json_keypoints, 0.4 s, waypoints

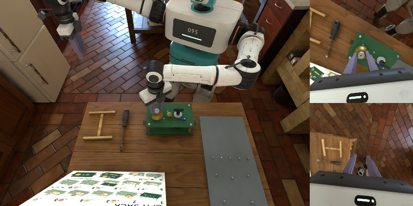R 450 -441 279, 0 0 -100, -88 -48 0, 40. L 490 -6 132, 0 0 -100, -90 44 0, 33. Base. Camera 844 210 812, -47 -30 -83, -49 87 -3
{"right": {"points": [450.1, -441.4, 399.5, 476.6, -427.0, 279.5, 423.8, -455.5, 279.4]}, "left": {"points": [489.6, -6.3, 252.3, 465.8, 5.7, 132.3, 513.6, -18.0, 132.3]}, "base": [0.0, 0.0, 0.000]}

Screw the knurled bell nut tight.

{"right": {"points": [450.1, -441.4, 399.3, 476.5, -427.1, 279.4, 423.8, -455.6, 279.3]}, "left": {"points": [489.8, -6.2, 252.2, 469.8, -3.1, 132.2, 510.0, -9.0, 132.2]}}
